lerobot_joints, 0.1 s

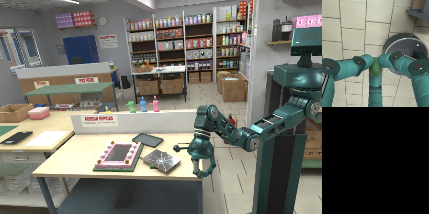R joints 59 69 69 23 -102 156, 421 -484 290, 1 -1 -100, -92 38 -1, 9, tips 0 -12 150, 11 6 151, -13 7 151. Torso joints 656. Base. Camera 1085 -477 827, -92 -20 -35, -18 98 -9
{"j1.pos": 58.8, "j2.pos": 68.7, "j3.pos": 69.3, "j4.pos": 22.9, "j5.pos": -102.4, "j6.pos": 155.9, "grip.pos": 6, "thumb_x.pos": 0.0, "thumb_y.pos": -12.1, "thumb_z.pos": 150.5, "index_x.pos": 10.8, "index_y.pos": 6.2, "index_z.pos": 151.0, "middle_x.pos": -12.5, "middle_y.pos": 7.2, "middle_z.pos": 151.3, "t1.pos": 656.0, "forward.pos": 0.0, "left.pos": 0.0, "turn_left.pos": 0.0}

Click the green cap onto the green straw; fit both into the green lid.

{"j1.pos": 58.8, "j2.pos": 68.7, "j3.pos": 69.4, "j4.pos": 22.9, "j5.pos": -102.5, "j6.pos": 155.9, "grip.pos": 27, "thumb_x.pos": -1.0, "thumb_y.pos": 19.0, "thumb_z.pos": 128.5, "index_x.pos": -29.2, "index_y.pos": -12.8, "index_z.pos": 114.0, "middle_x.pos": 29.4, "middle_y.pos": -17.7, "middle_z.pos": 105.4, "t1.pos": 656.0, "forward.pos": 0.0, "left.pos": 0.0, "turn_left.pos": 0.0}
